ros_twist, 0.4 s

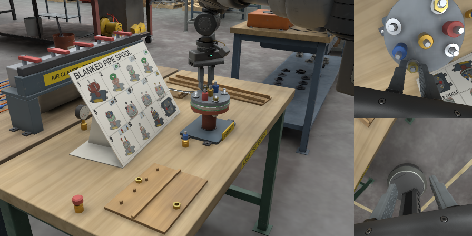R 426 -329 318, 0 0 -100, -27 -96 0, 57. L 634 82 150, 0 0 -100, 22 98 0, 23. Base. Camera -201 807 541, 73 -53 -42, -59 -81 0

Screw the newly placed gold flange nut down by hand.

right_twist: {linear: {x: 0.000, y: 0.000, z: 0.000}, angular: {x: 0.00, y: 0.00, z: 0.00}}
right_gripper: {position: 0.057}
left_twist: {linear: {x: 0.000, y: -0.001, z: -0.001}, angular: {x: 0.00, y: 0.00, z: 0.00}}
left_gripper: {position: 0.018}
cmd_vel: {linear: {x: 0.000, y: 0.000}, angular: {z: 0.000}}
